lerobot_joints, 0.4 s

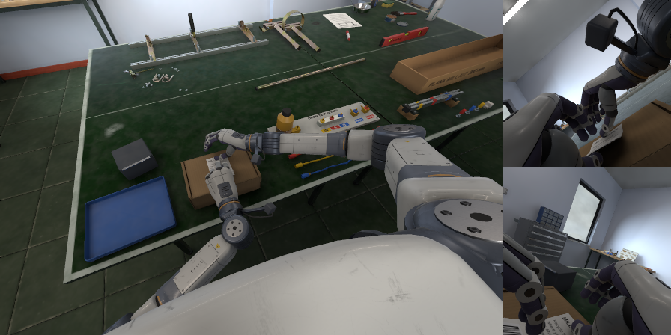R joints 52 45 -84 87 18 15 62, 585 -69 871, 21 66 -72, 63 47 62, 31, tips 16 26 124, 21 71 125, 4 72 126, -12 72 122, -27 74 109. L joints 12 6 -67 99 -70 -67 80, 487 -75 875, 76 -3 -64, -64 1 -77, 22, tips 15 -26 124, 24 -63 125, 6 -62 125, -10 -41 65, -21 -39 59. Torso joints 724. Base. Camera 116 -27 1425, 53 -22 -82, -38 -93 0
{"right_j1.pos": 52.4, "right_j2.pos": 45.1, "right_j3.pos": -84.4, "right_j4.pos": 86.7, "right_j5.pos": 17.8, "right_j6.pos": 14.5, "right_j7.pos": 61.9, "right_grip.pos": 32, "right_thumb_x.pos": 15.7, "right_thumb_y.pos": 25.6, "right_thumb_z.pos": 123.8, "right_index_x.pos": 20.9, "right_index_y.pos": 71.4, "right_index_z.pos": 125.0, "right_middle_x.pos": 4.0, "right_middle_y.pos": 71.7, "right_middle_z.pos": 125.5, "right_ring_x.pos": -12.3, "right_ring_y.pos": 71.7, "right_ring_z.pos": 121.9, "right_little_x.pos": -27.2, "right_little_y.pos": 74.3, "right_little_z.pos": 109.5, "left_j1.pos": 12.0, "left_j2.pos": 5.7, "left_j3.pos": -66.7, "left_j4.pos": 99.0, "left_j5.pos": -69.6, "left_j6.pos": -67.4, "left_j7.pos": 80.0, "left_grip.pos": 23, "left_thumb_x.pos": 15.3, "left_thumb_y.pos": -25.9, "left_thumb_z.pos": 124.0, "left_index_x.pos": 23.5, "left_index_y.pos": -63.0, "left_index_z.pos": 125.1, "left_middle_x.pos": 6.5, "left_middle_y.pos": -62.3, "left_middle_z.pos": 125.4, "left_ring_x.pos": -9.8, "left_ring_y.pos": -41.0, "left_ring_z.pos": 64.9, "left_little_x.pos": -21.2, "left_little_y.pos": -38.8, "left_little_z.pos": 59.1, "t1.pos": 724.0, "forward.pos": 0.0, "left.pos": 0.0, "turn_left.pos": 0.0}

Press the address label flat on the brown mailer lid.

{"right_j1.pos": 52.0, "right_j2.pos": 44.9, "right_j3.pos": -84.4, "right_j4.pos": 86.1, "right_j5.pos": 17.7, "right_j6.pos": 14.7, "right_j7.pos": 61.7, "right_grip.pos": 49, "right_thumb_x.pos": 10.5, "right_thumb_y.pos": 9.9, "right_thumb_z.pos": 124.8, "right_index_x.pos": 20.9, "right_index_y.pos": 71.5, "right_index_z.pos": 125.0, "right_middle_x.pos": 3.8, "right_middle_y.pos": 71.3, "right_middle_z.pos": 125.8, "right_ring_x.pos": -12.4, "right_ring_y.pos": 71.6, "right_ring_z.pos": 121.9, "right_little_x.pos": -27.2, "right_little_y.pos": 74.2, "right_little_z.pos": 109.5, "left_j1.pos": 11.9, "left_j2.pos": 6.2, "left_j3.pos": -67.7, "left_j4.pos": 99.8, "left_j5.pos": -69.6, "left_j6.pos": -68.5, "left_j7.pos": 80.0, "left_grip.pos": 18, "left_thumb_x.pos": 15.3, "left_thumb_y.pos": -30.0, "left_thumb_z.pos": 124.9, "left_index_x.pos": 23.6, "left_index_y.pos": -63.5, "left_index_z.pos": 125.2, "left_middle_x.pos": 6.4, "left_middle_y.pos": -62.4, "left_middle_z.pos": 125.1, "left_ring_x.pos": -9.8, "left_ring_y.pos": -40.0, "left_ring_z.pos": 66.2, "left_little_x.pos": -21.3, "left_little_y.pos": -38.8, "left_little_z.pos": 59.6, "t1.pos": 723.7, "forward.pos": 0.0, "left.pos": -0.1, "turn_left.pos": 0.0}
